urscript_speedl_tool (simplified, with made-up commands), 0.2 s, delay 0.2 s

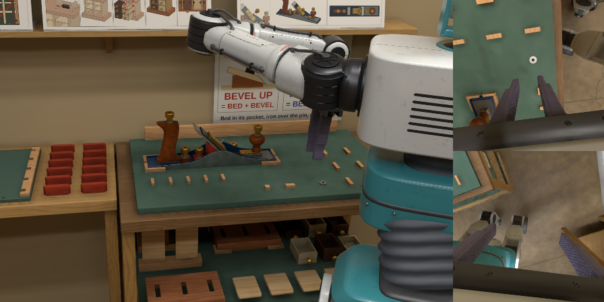R 682 380 1104, 0 100 0, 96 0 -27, 128. L 245 576 1258, -7 100 -1, 20 1 -98, 37. Base. Camera 682, 2 42 91, 100 -4 0

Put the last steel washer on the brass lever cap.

right: speedl(in_tool([0.000, 0.000, 0.000, 0.00, 0.00, 0.00]), a=5)
right: rq_move(0)
left: speedl(in_tool([0.034, 0.017, 0.048, -0.01, 0.03, 0.00]), a=5)
left: rq_move(182)
set_base([0.000, 0.000, 0.00])
